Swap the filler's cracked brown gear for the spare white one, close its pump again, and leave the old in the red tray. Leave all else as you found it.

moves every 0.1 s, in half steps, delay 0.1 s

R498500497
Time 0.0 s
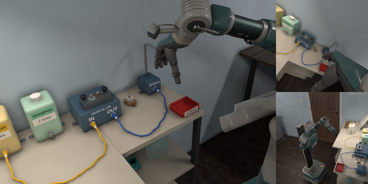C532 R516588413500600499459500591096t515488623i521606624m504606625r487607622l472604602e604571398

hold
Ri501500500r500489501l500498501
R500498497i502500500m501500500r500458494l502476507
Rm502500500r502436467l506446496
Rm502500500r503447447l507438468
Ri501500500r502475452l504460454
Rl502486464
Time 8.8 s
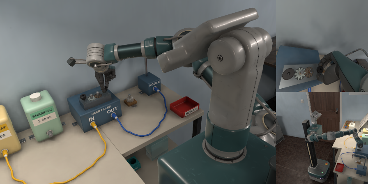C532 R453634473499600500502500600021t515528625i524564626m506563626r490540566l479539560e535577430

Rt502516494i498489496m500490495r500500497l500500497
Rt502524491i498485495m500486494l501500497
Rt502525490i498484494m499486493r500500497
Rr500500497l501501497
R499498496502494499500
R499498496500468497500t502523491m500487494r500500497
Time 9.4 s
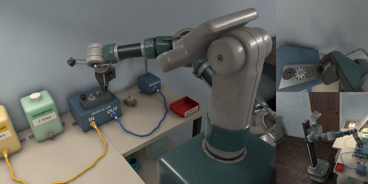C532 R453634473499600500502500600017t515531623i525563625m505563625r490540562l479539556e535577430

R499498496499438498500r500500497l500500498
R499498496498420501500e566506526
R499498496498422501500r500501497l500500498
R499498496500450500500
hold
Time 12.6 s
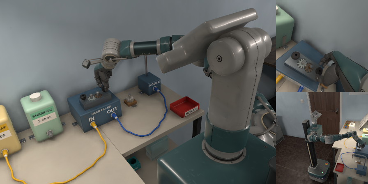C532 R454634476500600500445500584031t516523624i524568625m506569625r491540564l478539558e548580435

R488500454r500500502l501500501
R452498456
R443500480i500493499
R464500512
R509498536i500499500m501497500e501506502
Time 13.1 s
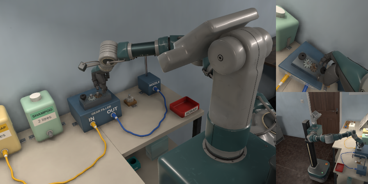C532 R449634470500600500445500584029t515525624i524569625m506570625r491540566l479539559e547579435

R546498538t500500501m501500500
R552498509i500501500l500500501
R533500478
R488500454
R452498456
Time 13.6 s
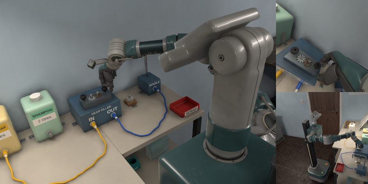C532 R457634473500600500446500584031t515525625i524573626m507569625r491540566l479539560e553578436

R444498482i500493499
R464498512
R509498536i500499500m500497500
R545500537
R552500509
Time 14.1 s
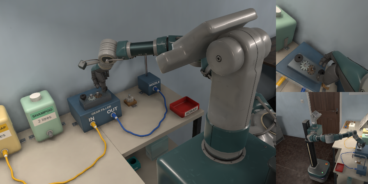C532 R451634474500600500445500584031t518523625i524568625m507569625r491540566l479539560e546580435

R533500478
R488500454t499501499
R452498456
R445498479
R463500510i499495499m500497499
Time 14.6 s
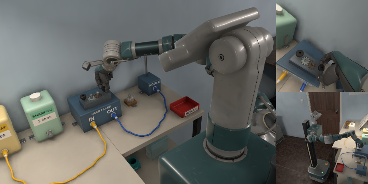C532 R452634470500600500446500584032t515525624i524570626m506573627r491540566l479539560e550578435

R509498536i500499500m500497499
R546500538
R552498509i500501500
R533498478t497504500e534486502
R488498454
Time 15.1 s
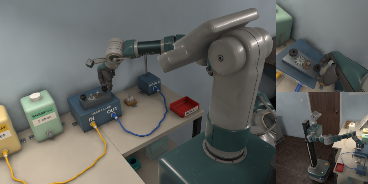C532 R457634475500600500445500584030t515524624i524569625m506568625r491540566l479539560e551580436

R452498456t500501500m500501500
R443500480i500493499
R463500510m501497499
R509498536i500499500m500497499
R546500538t500499500
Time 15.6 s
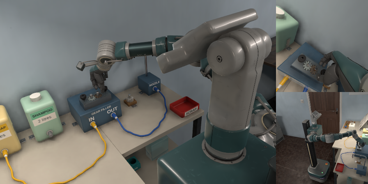C532 R448634472501600500445500584029t515525624i523568625m507570625r491540566l479539560e545579434

R552500509
R535500479t497503499
R490498456t499502500
R455498456t500501500
R463500480
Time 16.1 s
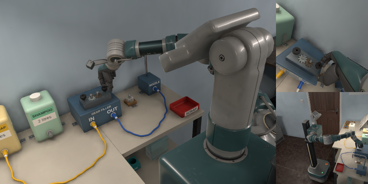C532 R455634472500600500446500584032t515525624i524575626m506569625r491540566l479539560e552578436

R493500508i500495499
R510498517i500499500m501495499
hold
Rm500499500
hold
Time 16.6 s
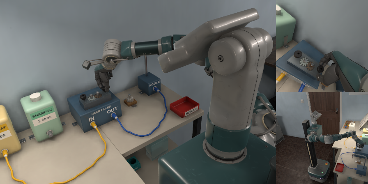C532 R453634473500600500445500584029t515525624i524569625m507568625r491540566l479539560e549579435

Rm500501500
hold
R510500497
R528500497
R518498487
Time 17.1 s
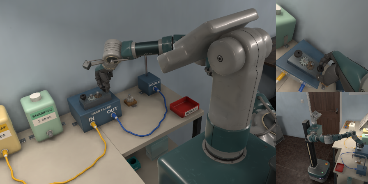C532 R454634473500600500445500584029t515525624i524570626m507569625r491540566l479539560e550579435

R481498471
R454498474i499493499
R452498498i499492499m500498500
R483500525i500498499m500495499
R530500540
